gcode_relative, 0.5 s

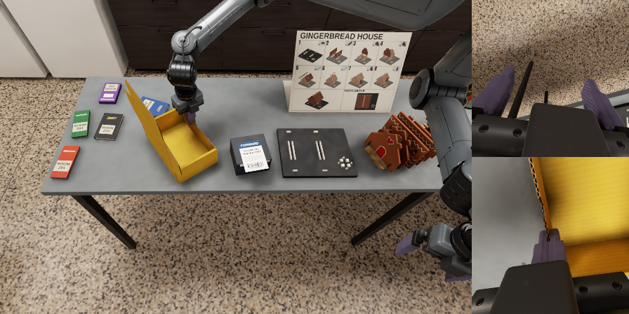R 123 -384 930, 0 0 -100, 92 -40 0, 2. L 283 366 1077, 0 0 -100, 0 -100 0, 94. Base. Camera 617 64 1678, -49 -25 -83, -50 86 3

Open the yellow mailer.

T1 G91 G1 X-1.1 Y-8.2 Z-0.8 A0.2 B0.0 C5.5 S28.5
